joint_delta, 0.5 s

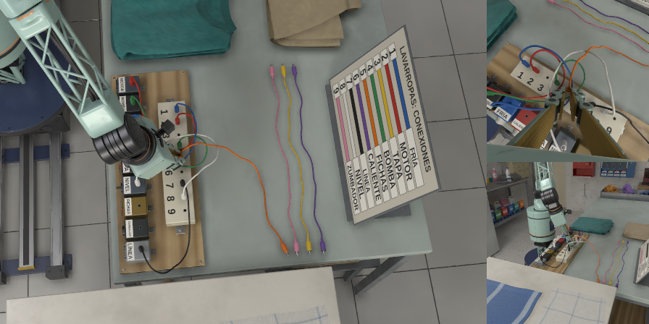R joints 56 42 92 28 49 -99, 597 -634 79, 30 19 -93, 40 -91 -6, 11. Torso joints 13. Base. Camera 645 -1232 1686, 7 33 -94, 99 -11 4

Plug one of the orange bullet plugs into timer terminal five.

R500500501500501495515 B500500500
